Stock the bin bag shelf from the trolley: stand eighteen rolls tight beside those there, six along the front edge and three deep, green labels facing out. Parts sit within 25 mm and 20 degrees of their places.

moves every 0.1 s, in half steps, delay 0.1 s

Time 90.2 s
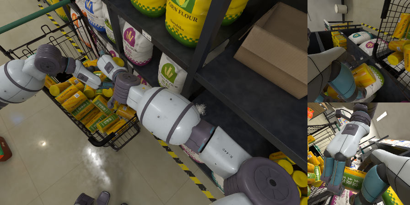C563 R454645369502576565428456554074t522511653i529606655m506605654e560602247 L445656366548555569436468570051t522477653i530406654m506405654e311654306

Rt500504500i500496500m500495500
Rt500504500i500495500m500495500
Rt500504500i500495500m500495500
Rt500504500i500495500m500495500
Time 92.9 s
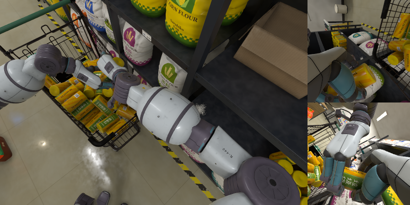C563 R454644369502576565428456554050t522522653i530593654m506592654e560602247 L445655366548555569436468570054t521479653i531404654m506404654e311654306

L499498498t500504500i500496500m500495500
Lt500510500i499491500m500491500
Lt500513500i499487500m500488500
L499500498t500512500i499488500m500489500
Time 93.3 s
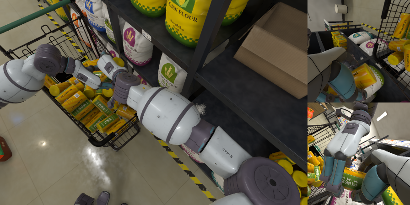C563 R454645369502576565428456554050t522522653i530593654m506592654e560602247 L445655366548555569436468570066t521485653i530398654m506397654e311654306

Lt500510500i500490500m500491500
R503498501 L497496495i500495500
R522504505e508492490 L489486481m500498500
R546512510e516490481 L475472466
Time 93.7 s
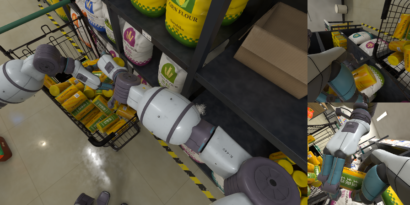C563 R456645370502576565428456554050t522522653i530593654m506592654e560602246 L444654364548555569436468570089t521497653i530387654m506387654e310654305

R572520508e524490467 L450462456
R592526498499504498500e529492452 L425460454
R602524471500510496500e539496432 L396468479499498498500
R603528442498514492500 L380480502497492495500
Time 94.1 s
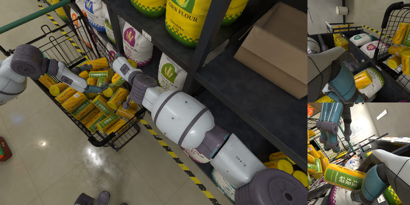C563 R474650369506576565429457556050t522522653i530593654m506592654e567600236 L429646357547555569435468569090t521497653i530387654m506387654e293645299

R603534426497516490500 L404470516493478485500e409454438
R603528426498518489500 L444444520489464474500
R605534427497518490500 L470436520486456469500
R605536427496518489500 L478436522485452467500e493524469
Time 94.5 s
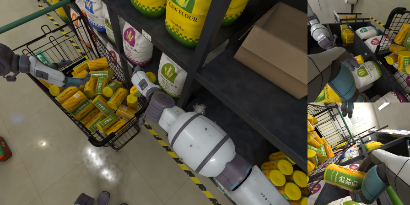C563 R497657353519576562434463565050t522522653i530593654m506592654e575603215 L414637360540553575417485555090t521497653i530387654m506387654e280639288

R602532429496518489500e524494408 L480446529485452467500e511546472
R598534427496518489500e518496410 L480460533485454467500e527564472
R598534427494520487500e513498410 L480474540487452466500e543580471
R597536425494520487500e511500414 L480488545487452466500e557592470
